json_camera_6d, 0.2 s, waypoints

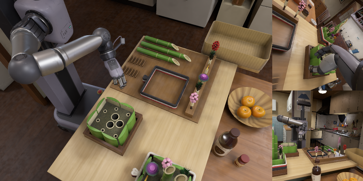R -70 -38 875, 4 58 81, 45 71 -54, 36, tips 12 15 104, 20 63 105, 5 64 105, -8 34 55. Base. Camera 851, -4 -56 -83
{"arm": {"position": [-0.070, -0.038, 0.875], "rotation": [0.890, -0.391, 0.234, 0.454, 0.711, -0.537], "gripper": 0.036, "thumb": [0.012, 0.015, 0.104], "index": [0.020, 0.063, 0.105], "middle": [0.005, 0.064, 0.105], "ring": [-0.008, 0.034, 0.055]}, "base": [0.000, 0.000, 0.000]}

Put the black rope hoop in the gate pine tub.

{"arm": {"position": [-0.014, -0.084, 0.904], "rotation": [0.994, -0.106, 0.033, 0.105, 0.808, -0.579], "gripper": 0.036, "thumb": [0.012, 0.015, 0.104], "index": [0.020, 0.063, 0.105], "middle": [0.005, 0.064, 0.105], "ring": [-0.008, 0.033, 0.055]}, "base": [0.000, 0.000, 0.000]}
